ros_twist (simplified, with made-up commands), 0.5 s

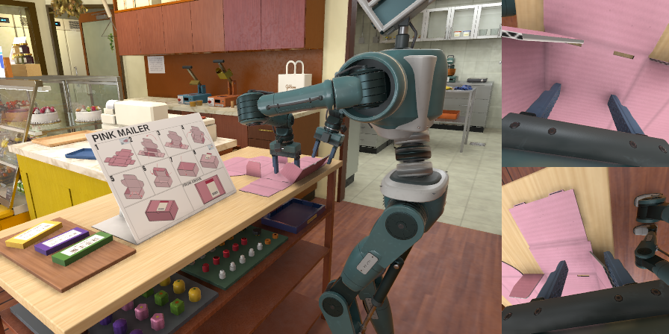R 336 -157 36, 25 11 -96, -97 -1 -26, 61. L 395 33 16, 0 -13 -99, 100 1 0, 80. Base. Camera -247 1150 430, 56 -77 -29, -81 -58 -2

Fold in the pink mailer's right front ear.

right_twist: {linear: {x: 0.097, y: 0.068, z: 0.041}, angular: {x: 0.00, y: 0.00, z: 0.00}}
right_gripper: {position: 0.050}
left_twist: {linear: {x: 0.000, y: 0.000, z: 0.000}, angular: {x: 0.00, y: 0.00, z: 0.00}}
left_gripper: {position: 0.080}
cmd_vel: {linear: {x: 0.000, y: 0.000}, angular: {z: 0.000}}
